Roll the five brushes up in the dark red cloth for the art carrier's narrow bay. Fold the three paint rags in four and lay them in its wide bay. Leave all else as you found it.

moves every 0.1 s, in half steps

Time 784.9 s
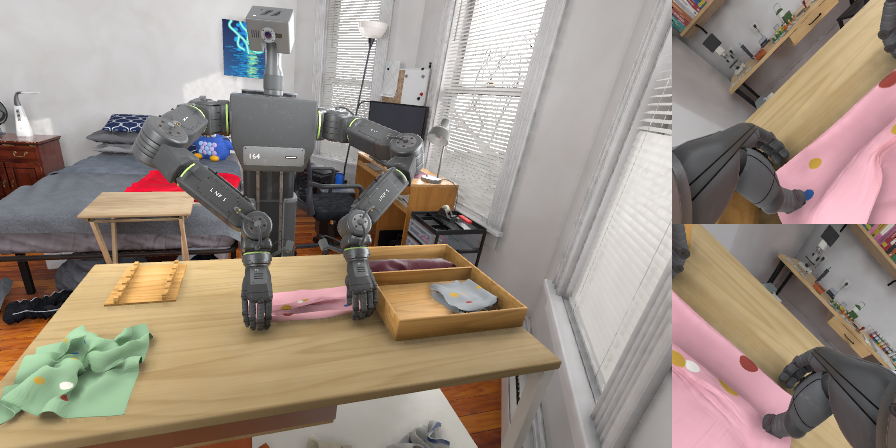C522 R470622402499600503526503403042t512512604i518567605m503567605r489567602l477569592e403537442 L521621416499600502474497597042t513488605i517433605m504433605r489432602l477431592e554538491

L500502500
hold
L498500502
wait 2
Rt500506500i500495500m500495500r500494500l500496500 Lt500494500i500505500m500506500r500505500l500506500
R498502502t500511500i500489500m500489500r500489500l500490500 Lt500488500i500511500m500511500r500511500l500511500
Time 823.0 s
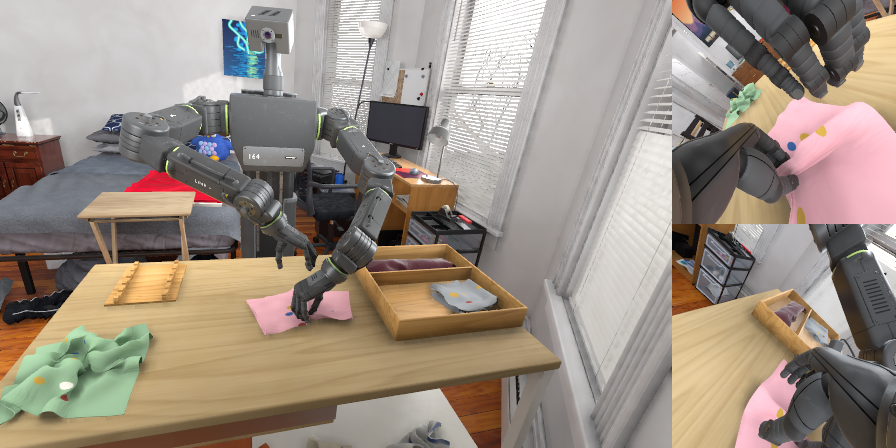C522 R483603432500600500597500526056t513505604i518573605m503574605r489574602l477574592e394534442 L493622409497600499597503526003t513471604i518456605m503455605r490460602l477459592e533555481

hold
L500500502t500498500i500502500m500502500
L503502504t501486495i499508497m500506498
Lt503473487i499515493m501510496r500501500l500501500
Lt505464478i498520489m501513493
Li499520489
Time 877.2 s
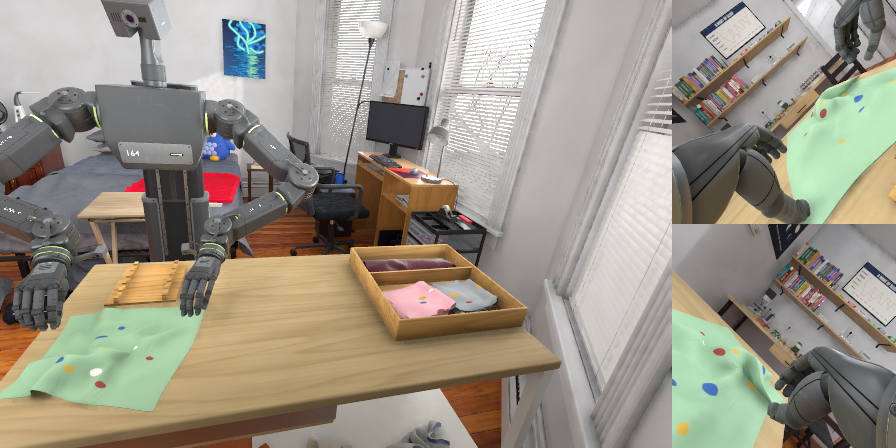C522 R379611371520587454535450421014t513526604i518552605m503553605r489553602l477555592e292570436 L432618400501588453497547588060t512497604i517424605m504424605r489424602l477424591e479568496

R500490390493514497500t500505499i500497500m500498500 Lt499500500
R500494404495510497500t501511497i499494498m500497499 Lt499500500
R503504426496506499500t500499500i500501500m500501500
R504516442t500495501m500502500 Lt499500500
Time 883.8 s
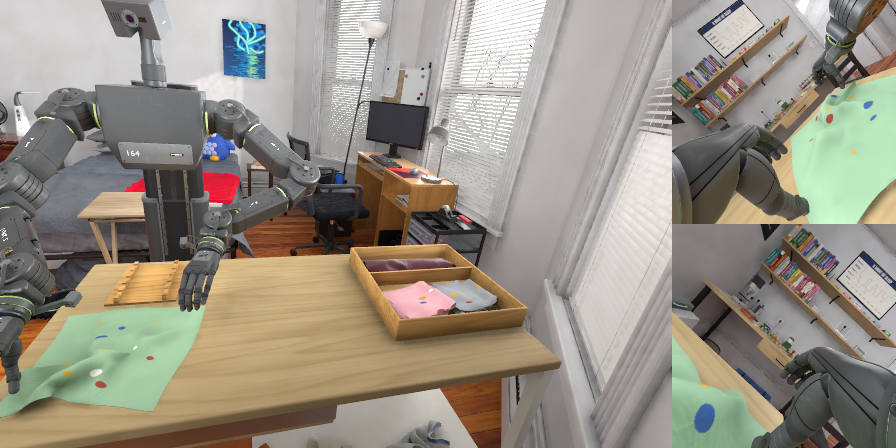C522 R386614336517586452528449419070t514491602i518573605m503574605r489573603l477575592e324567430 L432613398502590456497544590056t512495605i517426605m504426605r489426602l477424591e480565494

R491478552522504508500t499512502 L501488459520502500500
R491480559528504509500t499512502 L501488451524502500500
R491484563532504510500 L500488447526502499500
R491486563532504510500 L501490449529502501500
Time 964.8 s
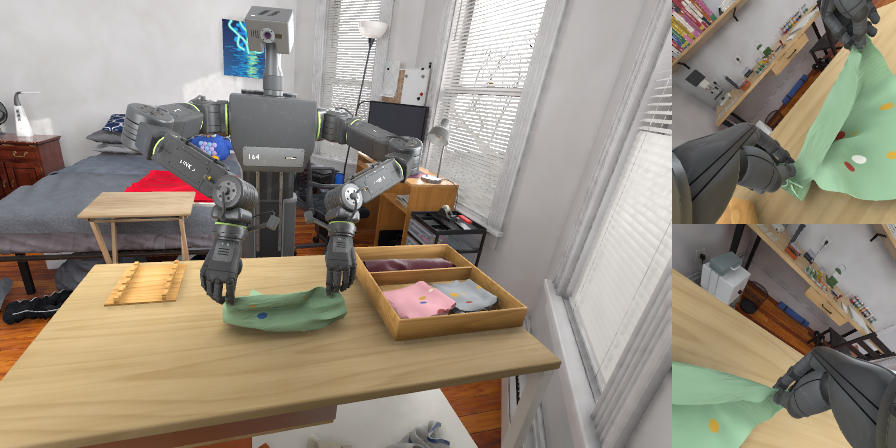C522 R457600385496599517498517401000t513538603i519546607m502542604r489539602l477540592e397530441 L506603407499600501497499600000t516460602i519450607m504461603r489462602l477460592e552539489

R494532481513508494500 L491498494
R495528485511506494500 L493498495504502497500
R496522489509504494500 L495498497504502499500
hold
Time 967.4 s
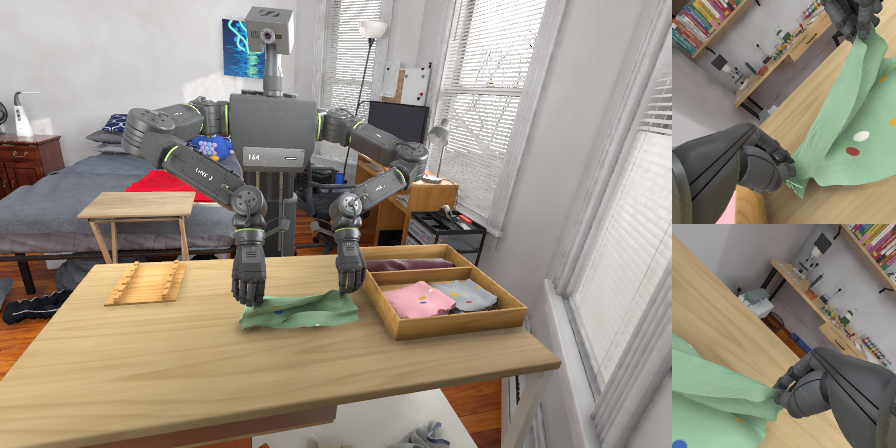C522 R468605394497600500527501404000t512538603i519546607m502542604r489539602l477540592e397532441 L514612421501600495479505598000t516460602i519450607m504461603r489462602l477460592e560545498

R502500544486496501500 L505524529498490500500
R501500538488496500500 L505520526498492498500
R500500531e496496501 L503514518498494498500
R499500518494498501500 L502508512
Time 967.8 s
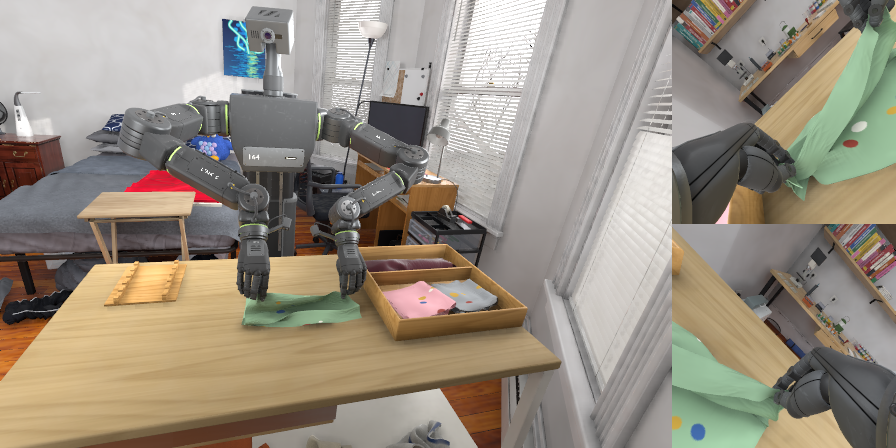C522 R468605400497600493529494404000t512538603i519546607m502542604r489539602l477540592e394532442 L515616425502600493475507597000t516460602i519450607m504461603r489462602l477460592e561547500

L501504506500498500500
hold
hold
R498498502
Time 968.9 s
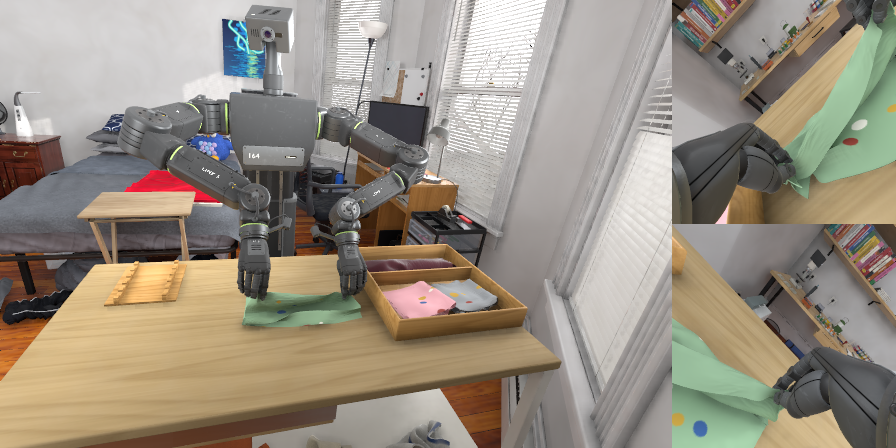C522 R468605400497600492529494405000t512538603i519546607m502542604r489539602l477540592e395532442 L516616426502600494474506596000t516460602i518449607m503457602r489452604l475451593e561547501

L503500506t496529503i500485499m500473503r500479500l501477499
L505500507t497531502i500483499m500478502r501488499
L503500506502500500500t499514500i500492499m500490500r501493499l502493499
L503500506t500504500i500498500m500498500r501496499
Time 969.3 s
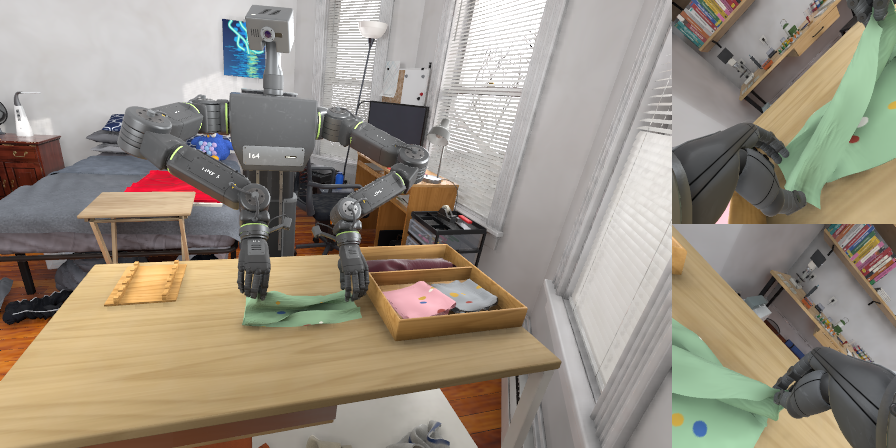C522 R468605401497600492529494405000t512538603i519546607m502542604r489539602l477540592e395532442 L517616426502600494474506597044t512489604i518433605m503432605r489435603l477432592e561547501

L503498506t500499500
hold
L501494504502500502500
L498490502
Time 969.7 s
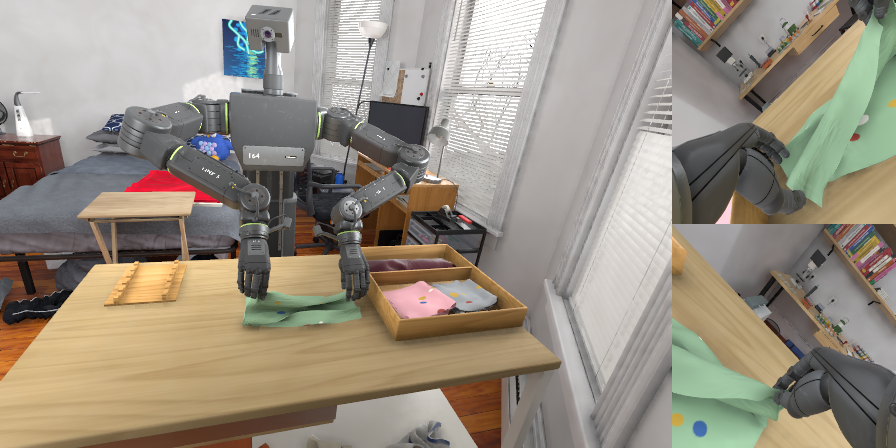C522 R468605401497600492529494405000t512538603i519546607m502542604r489539602l477540592e395532442 L517616427501600495474505597042t512488604i518433606m503433605r490433602l477432592e562547502

L498484500
L498480500502500500500
L498480502
L498482502502500500500
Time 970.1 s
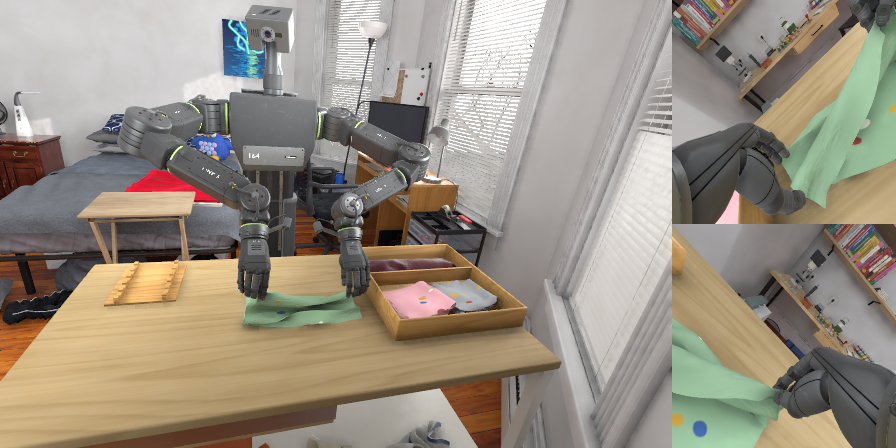C522 R468605400497600492529494405000t512538603i519546607m502542604r489539602l477540592e395532442 L517613427501600496474504597042t512488604i518433606m503433605r490433602l477432592e562546502

hold
hold
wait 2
R501494504
R501486506498502502500
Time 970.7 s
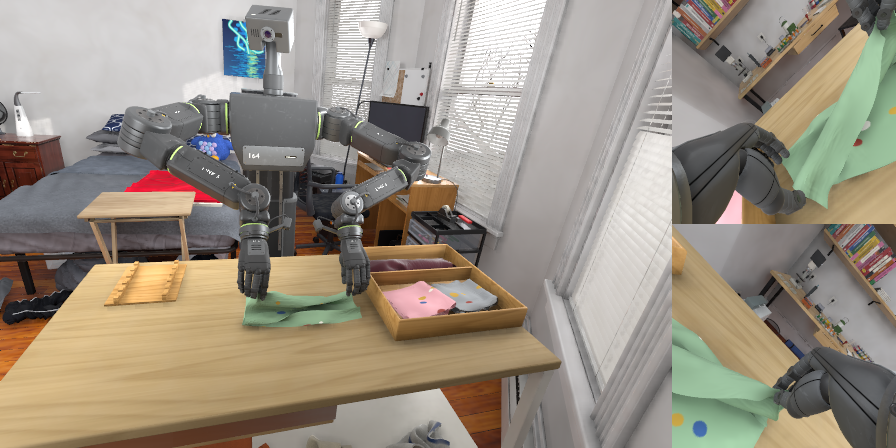C522 R468605401497600492529494405000t512538603i519546607m502542604r489539602l477540592e395531442 L517612427501600497474503597042t512488604i518433606m503433605r490433602l477432592e562545502

R503474507499502506500
R506464509498502509500
R508456511498504511500
R508452513498504513500
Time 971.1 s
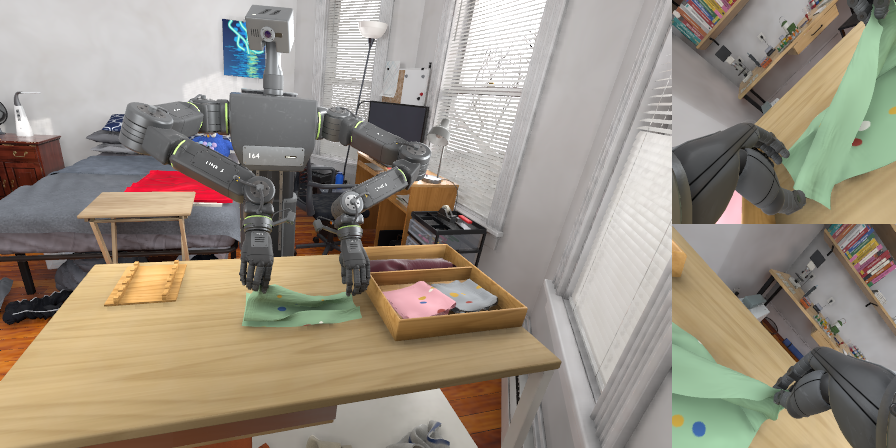C522 R469600402493599491528494404000t512538603i519546607m502542604r489539602l477540592e396529441 L517612427501600497474503597042t512488604i518433606m503433605r490433602l477432592e562545502

R508452513498504513500
R508454513500504510500
R508462511499504508500
R506472509499502506500e516478501
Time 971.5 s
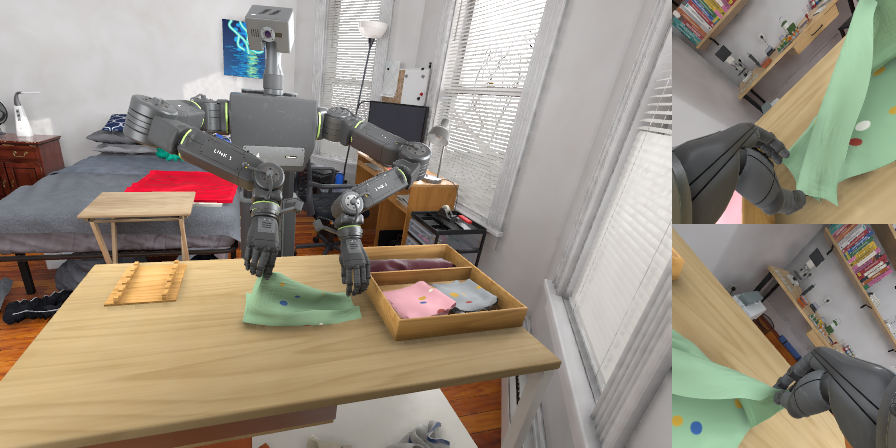C522 R471593403486599491526495404000t513538603i519546607m502542604r489539602l477540592e399524441 L517613427501600497474503597042t512488604i518433606m503433605r490433602l477432592e562545502

R501484506
hold
hold
hold
hold
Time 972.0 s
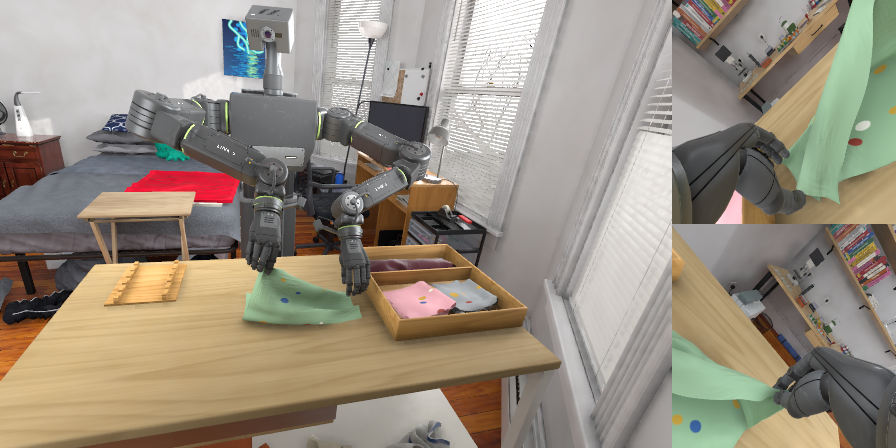C522 R471591404484598491526495404000t513538603i519546607m502542604r489539602l477540592e400522441 L517612427501600497474503597042t512488604i518433606m503433605r490433602l477432592e562545502

hold
L496500499500496500500
L489504498500492500500
L483508495500488500500
L479512496500484500500
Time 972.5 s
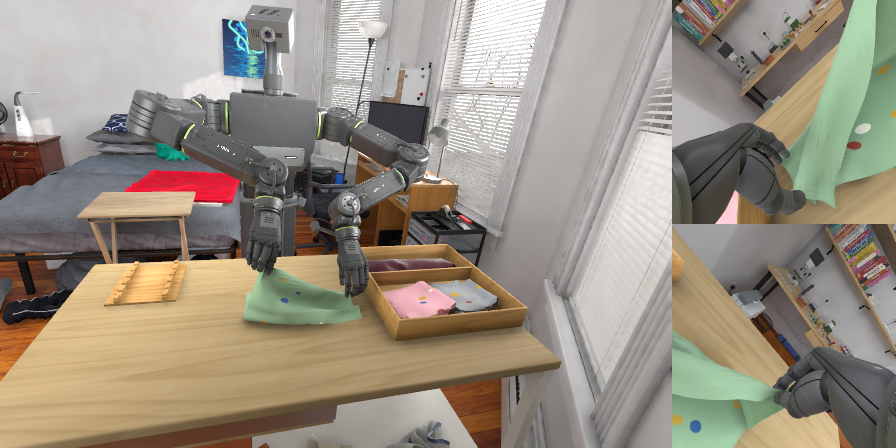C522 R471591404484598491526495404000t513538603i519546607m502542604r489539602l477540592e400522441 L516613426501600497470503595042t512488604i518433606m503433605r490433602l477432592e561546500

L477516494500482500500
L477518494500482500500
L479518496500484500500
L483516497500486500500
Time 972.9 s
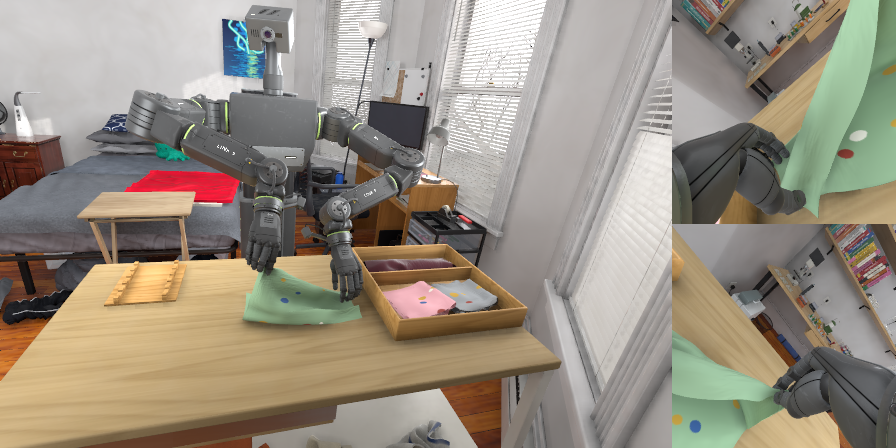C522 R471591404484598491526495404000t513538603i519546607m502542604r489539602l477540592e400522441 L512617425501600498461503592042t512488604i518433606m503433605r490433602l477432592e557549497

L487510498
hold
hold
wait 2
Lt500495500i500505500m500505500r500505500l500503500
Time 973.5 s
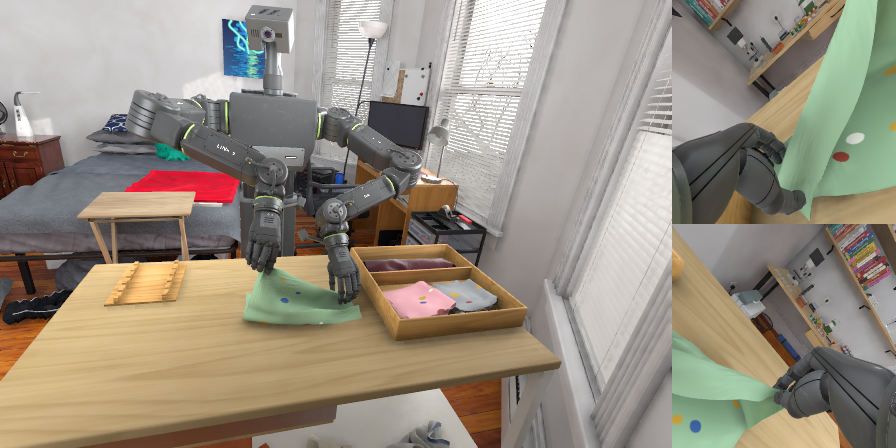C522 R471591404485598491526495404000t513538603i519546607m502542604r489539602l477540592e400522441 L511618425501600498458503591042t512488604i518433606m503433605r490433602l477432592e555551496

hold
Lt500495500i500506500m500505500r500505500
Lt500496500i500507500m500505500r500505500l500503500
Lt500496500i500506500m500505500r500505500
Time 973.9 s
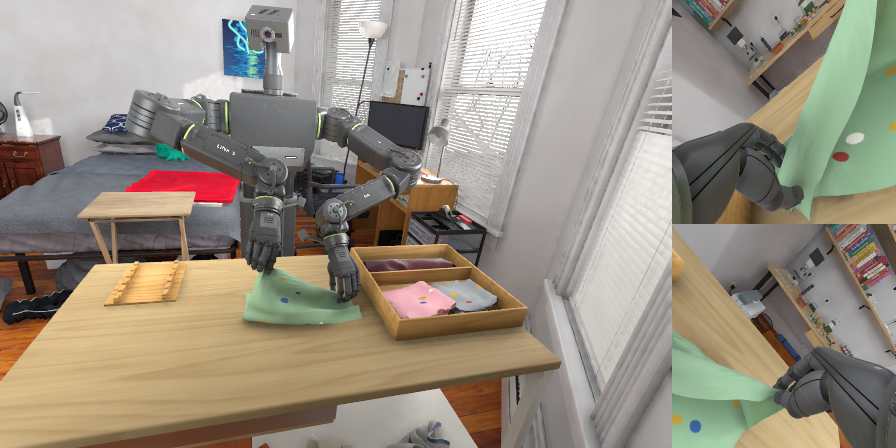C522 R471591404485598491526495404000t513538603i519546607m502542604r489539602l477540592e400522441 L511618425501600498458503591030t513483604i518441606m503439605r490439602l477435592e555551496

Lt500496500i500507500m500505500r500505500l500503500
Lt500496500i500507500m500505500r500505500l500503500
Lt500496500i500507500m500505500r500505500l500503500
Lt500496500i500507499m500505500r500505500l500504500
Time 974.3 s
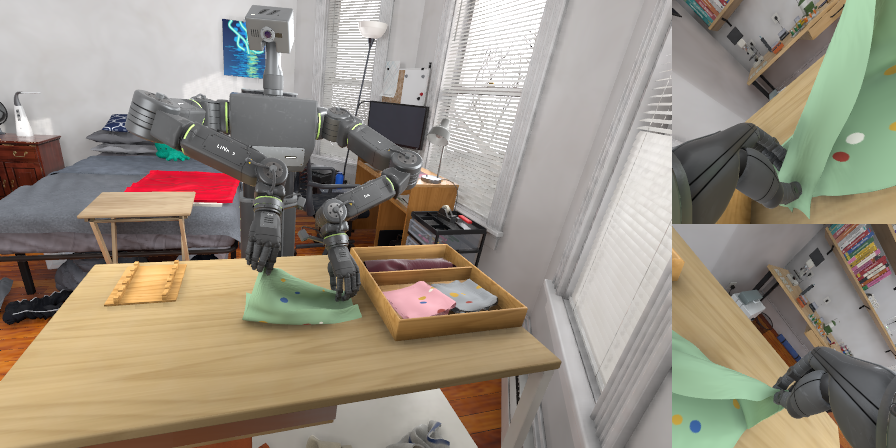C522 R471591404485598491526495404000t513538603i519546607m502542604r489539602l477540592e400522441 L511618425501600498458503591018t513478604i518449606m503446605r490446602l477439592e555551496

Lt500496500i500507499m500505500r500505500l500504500
Lt500496500i500506500m500505500r500505500l500505500
Lt500495500i500505500m500505500r500505500l500505500
Lt500495500i500506499m500506500r500506500l500506499
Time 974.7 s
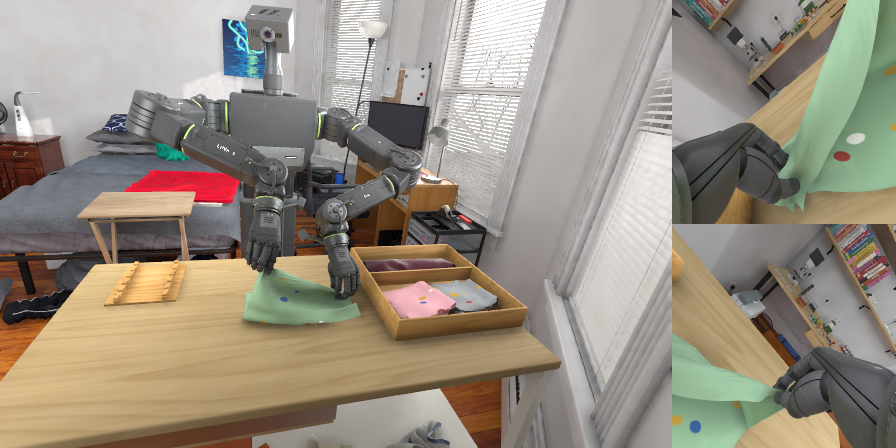C522 R471591404485598491526495404000t513538603i519546607m502542604r489539602l477540592e400522441 L511618425501600498458503591007t513474605i518456606m503452606r490452602l477444592e555551496

Lt500495500i500506498m500506500r500506500l500506499
Lt500494500m500506500r500506500l500506500
Lt499493499m500506499r500506500l500505500
Lt499491499m500506499l500505500
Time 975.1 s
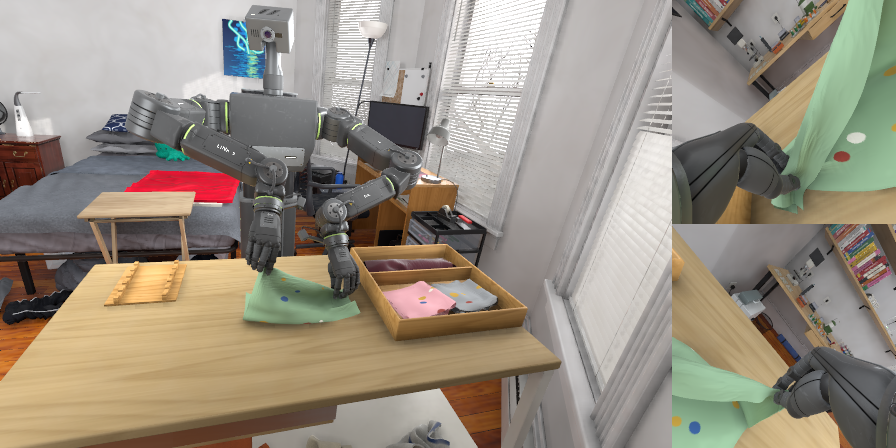C522 R471591404485598491526495404000t513538603i519546607m502542604r489539602l477540592e400522441 L511618425501600498458503591001t513472606i518459605m503458606r490459603l476452592e555551496

Lt501481493i498508497m500505497l501509500
Lt503466483i497516492m501510494
Lt506456472i497524487m502513492l501505500
Li497524486
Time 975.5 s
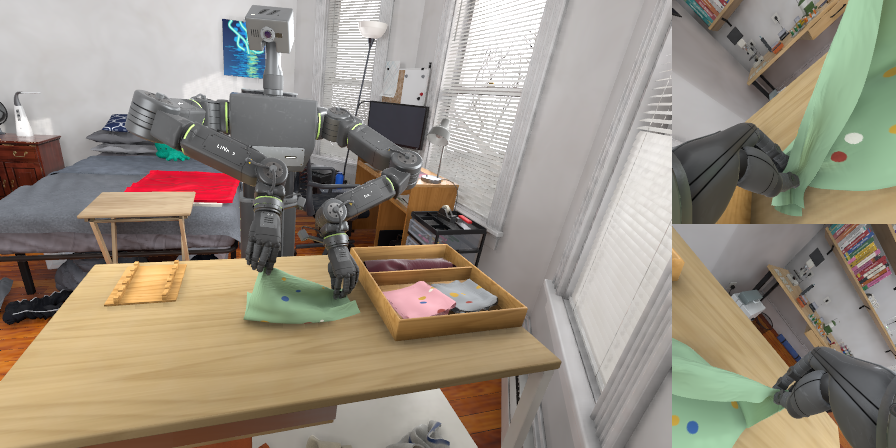C522 R471591404485598491526495404000t513538603i519546607m502542604r489539602l477540592e400522441 L511618425501600498458503591000t514470605i518458606m504458606r490461603l477460592e555551496

hold
Lm502514492
hold
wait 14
L502492500
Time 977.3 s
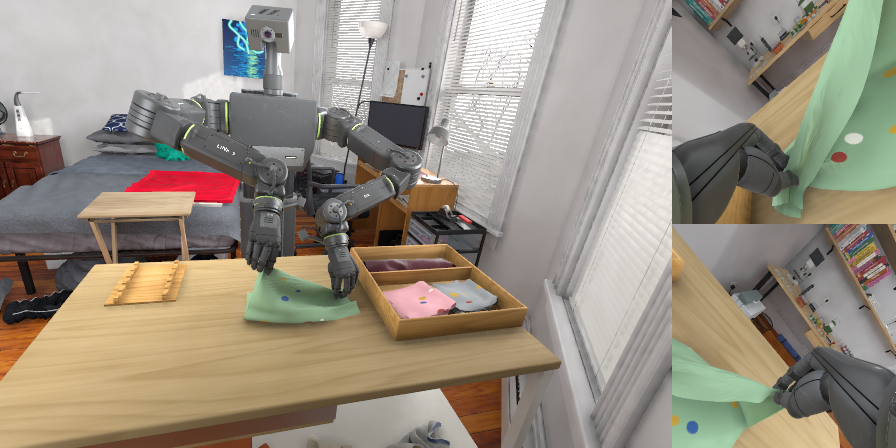C522 R471591404485598491526495404000t513538603i519546607m502542604r489539602l477540592e400522441 L511618425501600498458503591000t513470605i518458606m503458606r490461603l477460592e555551496

R496500501500500498500 L504484497498502500500e504488499
R494502501501500496500 L505474493498504502500e508480501
R490506500503500493500 L507466493496506503500
R490508500502500491500 L508458490496508503500
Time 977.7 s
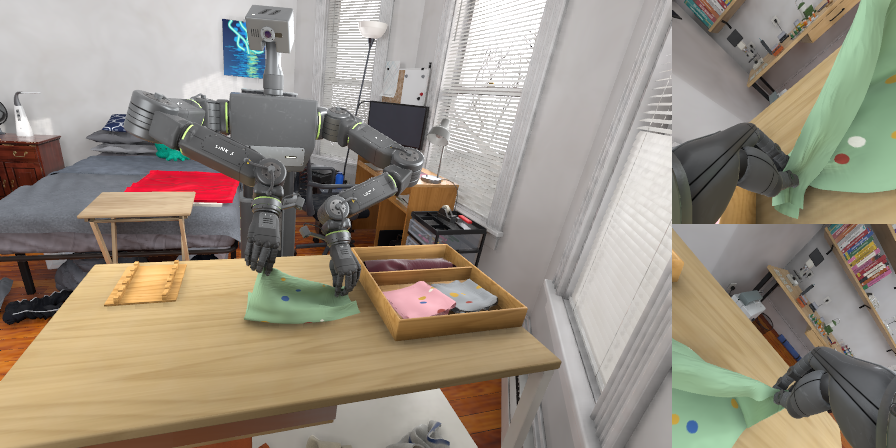C522 R470591404486599491526495404000t513538603i519546607m502542604r489539602l477540592e399523441 L512615424500600497460503592000t513470605i518458606m503458606r490461603l477460592e556548496

R488508500502500491500 L508456490496508503500
R492506499 L506462491
R494502501501500494500 L505470493498504502500
R496500501
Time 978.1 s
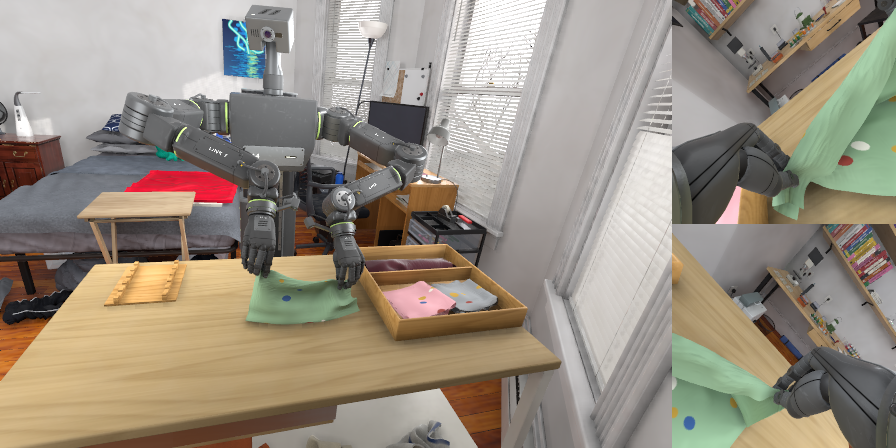C522 R469593403490599493526495404000t513538603i519546607m502542604r489539602l477540592e396524441 L513608422499600495463504593000t513470605i518458606m503458606r490461603l477460592e559545497

R496500501
hold
hold
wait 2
Lt505459475i497523487m502512492l499499500
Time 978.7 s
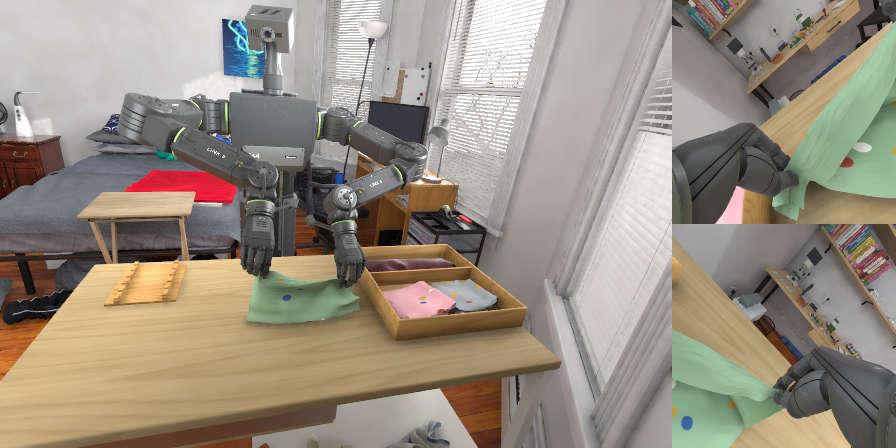C522 R469593403491599493526495403000t513538603i519546607m502542604r489539602l477540592e396524441 L513608422498600495464504593000t513470605i518458606m503458606r490461603l477460592e559545497

L500498502t502475488i499510495m501501497r499492501l497493501
R498496502500500502500 L503498504t500503499i500488501m500486500r498476502l497480502
R498496502498500502500 L503498506t499520500i500479500m500477501r499475501l500474500
L503498506t499523499i499478499m501481499r500479499
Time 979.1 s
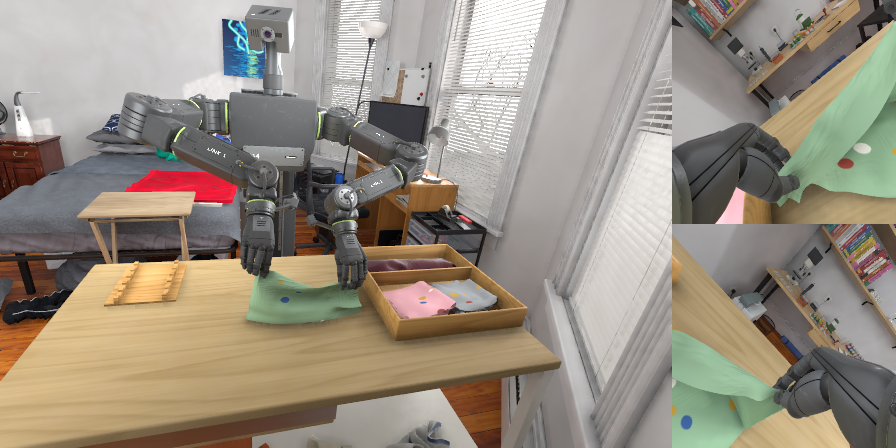C522 R469593403490599493526495403000t513538603i519546607m502542604r489539602l477540592e396524441 L514607422498600495464504593023t513478605i519444606m503441607r488438604l475439593e559545498

R500496502498500502500 Lt499518500i499483499m501486499r502491498
R500492502499500504500 L501498504t500507500r501496498l502494499
R502488500499500506500 L499498504500500502500t500501500i499497500m500497500
R502482500497500507500 L497498505499500504500
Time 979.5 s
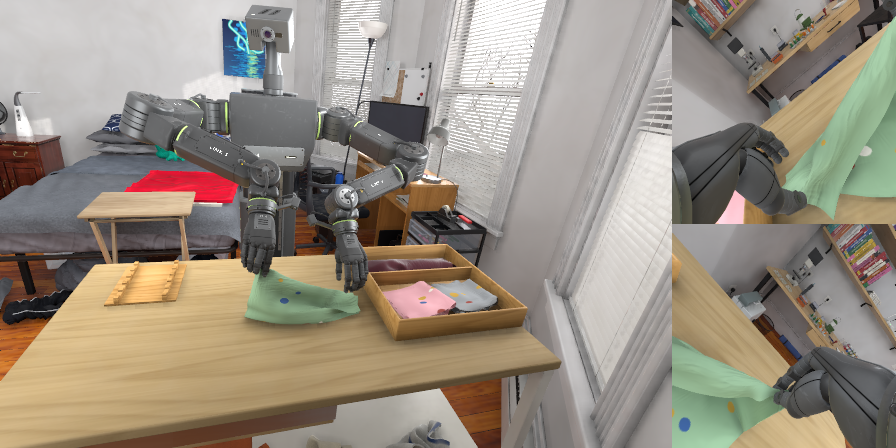C522 R469592403488599492526495404000t513538603i519546607m502542604r489539602l477540592e397523441 L514607422498600495464504593045t513490605i517432605m504432605r489432602l477430592e560545498

R504478499498500509500 L495496505
R506474499498502511500e525478502 L495496505497502505500
R508470499498502511500e531470502 L495494505497502507500
R507470497496502511500e533464504 L494496503497500507500
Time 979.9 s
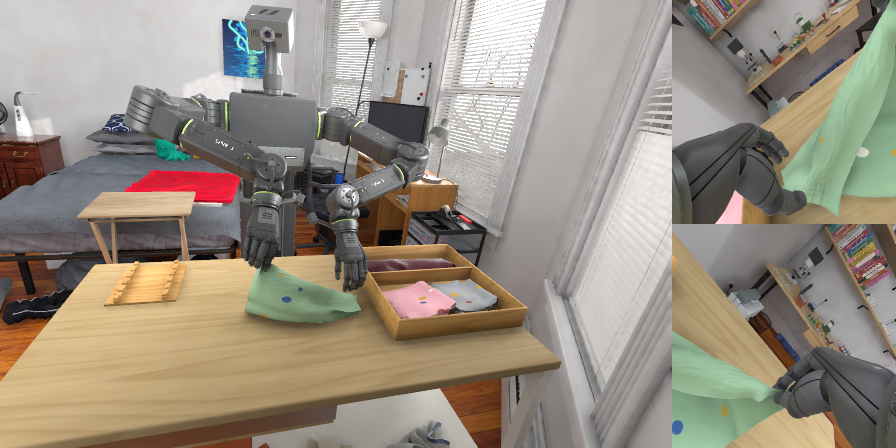C522 R470587402483598491525495403000t513538603i519546607m502542604r489539602l477540592e400520442 L513607423495600494464504593044t513489604i517432605m504432605r489432602l477430592e560545499

R508472499498500511500e527466505 L494496503497500507500
R504478497498500509500 L494496503
R502482498 L496496503499500504500
L496498503
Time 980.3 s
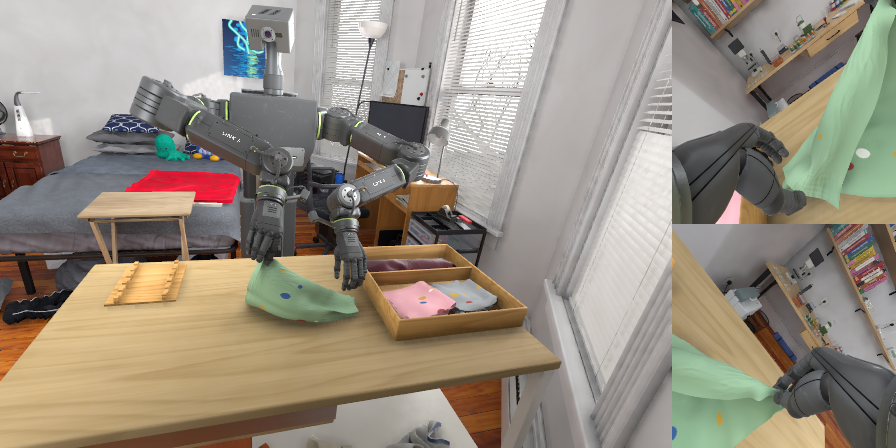C522 R471584402478597490526495403000t513538603i519546607m502542604r489539602l477540592e404515442 L513606423492599493464504593044t513489604i517432605m504432605r489432602l477430592e561545500

hold
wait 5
L491502498498500502500
L485506495
L478510490497500507500
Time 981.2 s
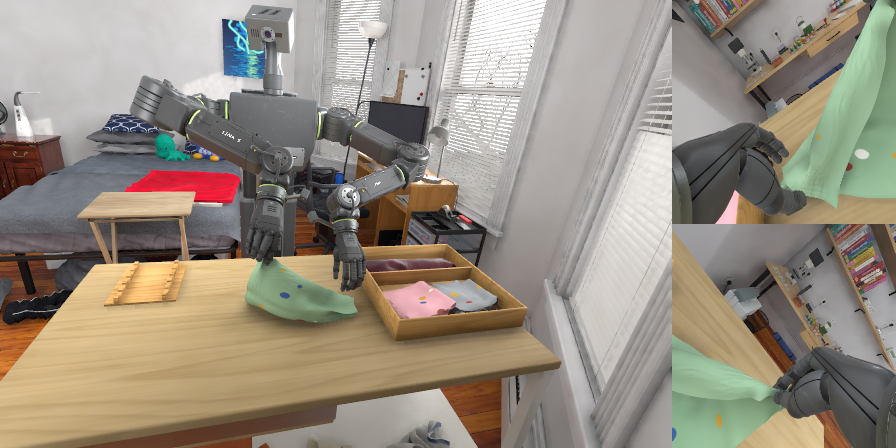C522 R471584402478597489526495403000t513538603i519546607m502542604r489539602l477540592e404515442 L512607423491599492464504593044t513489604i517432605m504432605r489432602l477430592e561546500

L473514487498500509500
L473516487496500509500
L475516488496500509500
L478516492495502507500e488510490
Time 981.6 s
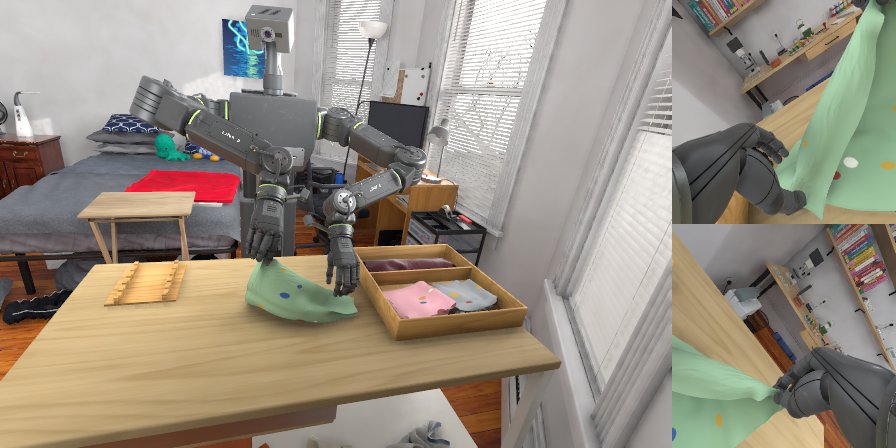C522 R471584402478597489526495403000t513538603i519546607m502542604r489539602l477540592e404515442 L507610420486599491464504593044t513489604i517432605m504432605r489432602l477430592e558548498

L482514493497502507500
L485512495497500505500
L487508496499500504500
hold
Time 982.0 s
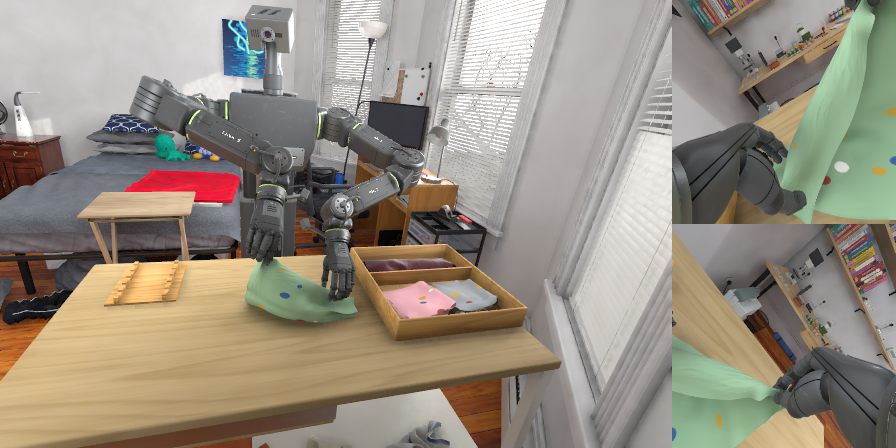C522 R471584402478597489526495403000t513538603i519546607m502542604r489539602l477540592e404515442 L505612419483598489464504593044t513489604i517432605m504432605r489432602l477430592e557549497

hold
hold
hold
Lt500494500i500505500m500505500r500505500l500504500
hold
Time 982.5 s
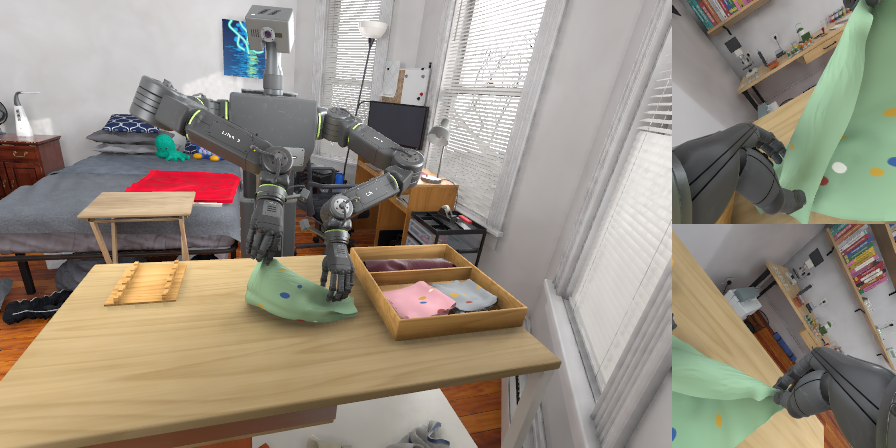C522 R471584402478597489526495403000t513538603i519546607m502542604r489539602l477540592e404515442 L504612419482598489464504593039t513487604i517434605m504435605r489434602l477432592e557550497

Li500505500m500505500r500505500l500504500
Lt500496500i500505500m500505500r500505500l500504500
Lt500496500i500505500m500505500r500505500l500504500
Li500505500m500505500r500505500l500504500
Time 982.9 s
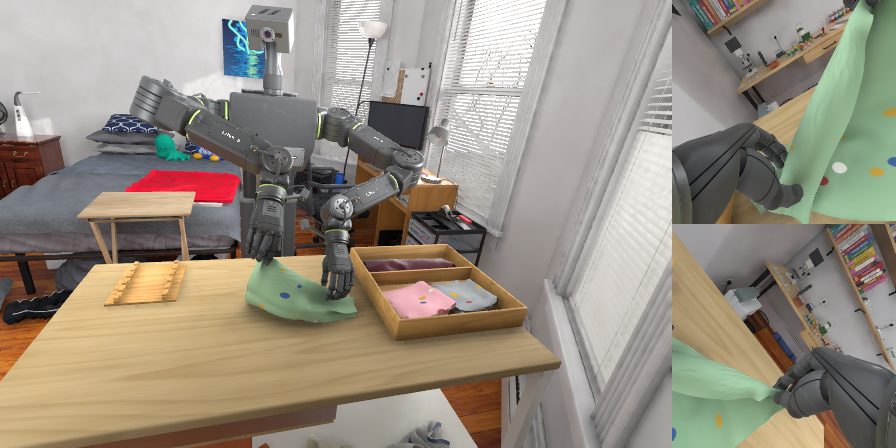C522 R471584402478597489526495403000t513538603i519546607m502542604r489539602l477540592e404515442 L504612419482598489464504593027t513481604i517441605m504441605r489441602l477437592e557550497

Lt500496500i500505500m500505500r500505500l500504500
Lt500496500i500505500m500505500r500505500l500504500
Lt500496500i500505500m500505500r500505500l500505500
Lt500496500i500505500m500505500r500505500l500505500
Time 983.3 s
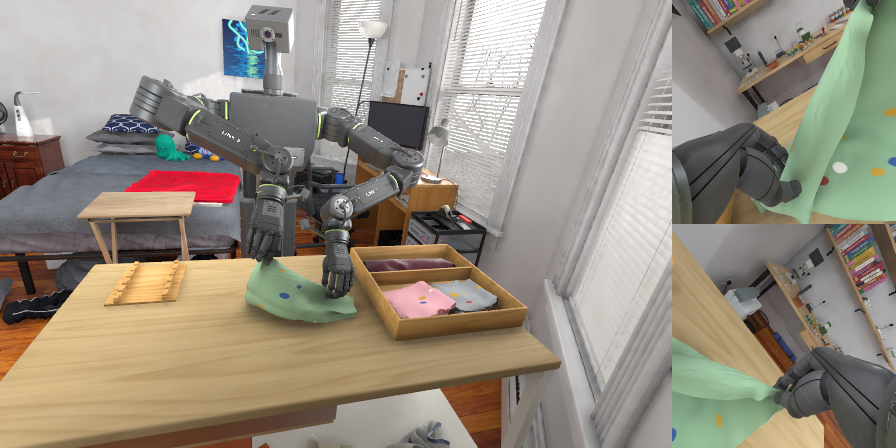C522 R471584402478597489526495403000t513538603i519546607m502542604r489539602l477540592e404515442 L504612419482598489464504593017t513477604i517447605m504447605r489447602l477443592e557550497

Lt499496500i500505500m500505500r500505500l500505500
Lt499496500i500505500m500505500r500505500l500505500
Lt500496500i500505500m500505500r500505500l500506500
Lt500495500i500505500m500505500r500506500l500506500
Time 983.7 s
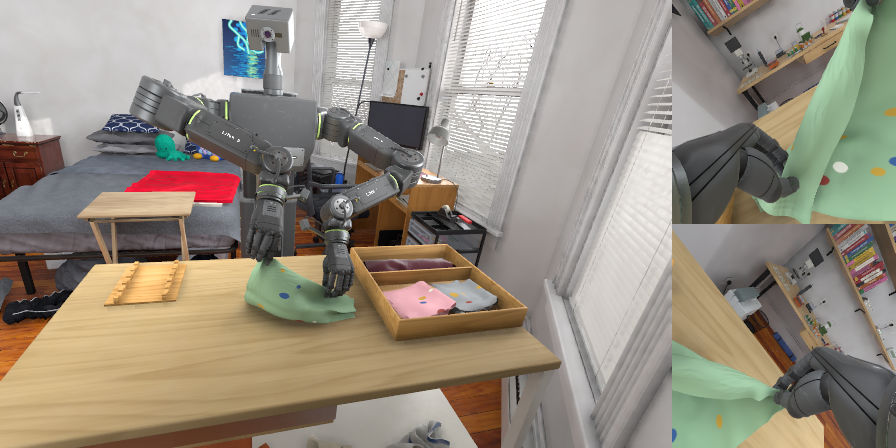C522 R471584402478597489526495403000t513538603i519546607m502542604r489539602l477540592e404515442 L504612419482598489464504593006t513472605i517453605m504453605r489453602l477449592e557550497

Lt500495500i500505500m500505500r500506500l500506500
Lt500495500i500506500m500505500r500506500l500506500
Lt500495500i500506499m500505500r500506500l500506500
Lt500494500i500506498m500506500l501506500
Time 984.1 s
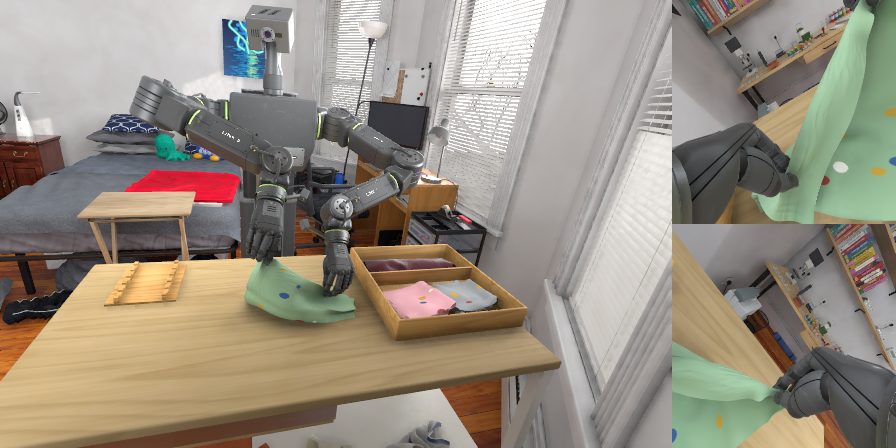C522 R471584402478597489526495403000t513538603i519546607m502542604r489539602l477540592e404515442 L504612419482598489464504593000t512470606i517457606m504458607r489460603l476457592e557550497

Li500504499m500503499
Lt502480492i499512495m500507496
Lt504465482i498520490m501511493
Lt507456471i496527485m502515491
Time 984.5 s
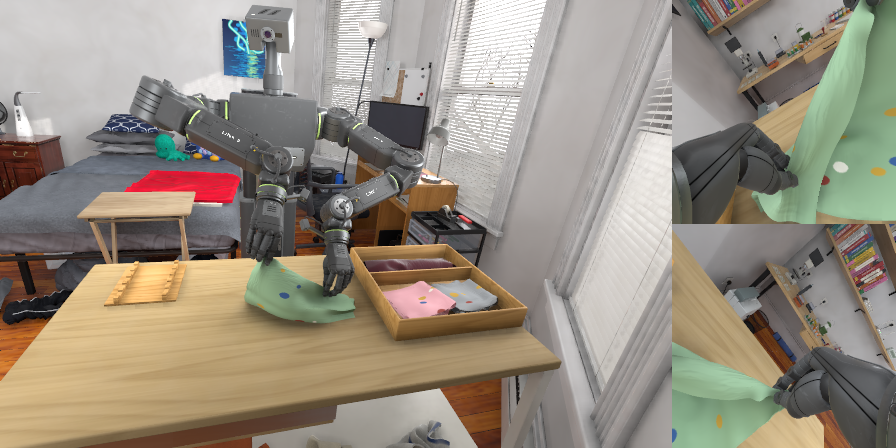C522 R471584402478597489526495403000t513538603i519546607m502542604r489539602l477540592e404515442 L504612419482598489464504593000t512469606i518457606m502458606r489462603l477460592e557550497

Li496526485
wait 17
R496502501 L502490500500500498500
R494506499499500496500 L506482499501502496500
R489512498501500492500 L513466495503504493500
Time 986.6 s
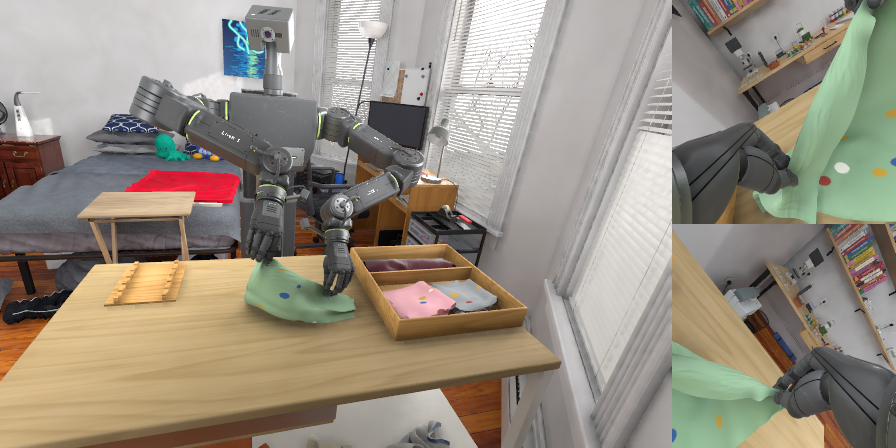C522 R471584402479597489526495403000t513538603i519546607m502542604r489539602l477540592e403515442 L505611418483598489464504593000t513469605i518457606m502458606r489462602l477460592e557549497

R487516496502500489500 L519456492502506491500
R485520495504500487500 L521448492502506489500
R485520495504498487500 L521448492504506489500
R485518495504498487500 L519454494504504489500
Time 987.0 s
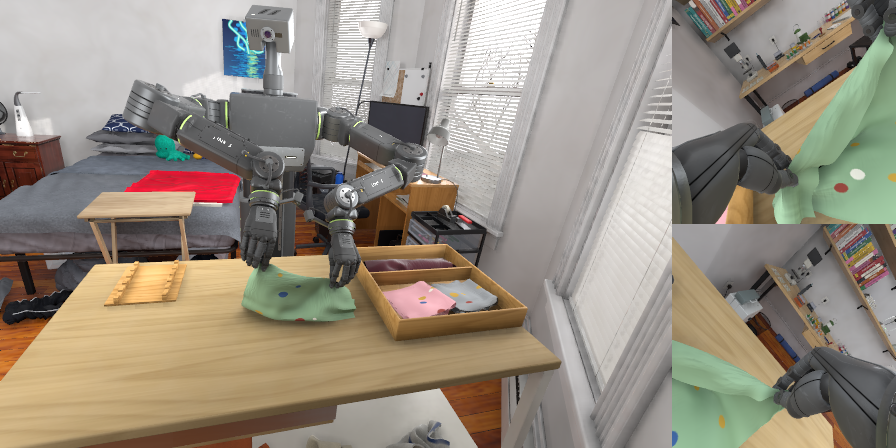C522 R469587400485598491526495403000t513538603i519546607m502542604r489539602l477540592e399518442 L508604417488599492467504594000t513469605i518457606m502458606r489462602l477460592e558544496

R489512496 L515464495
R492508499501500494500 L508478499501502496500
R496502501
hold
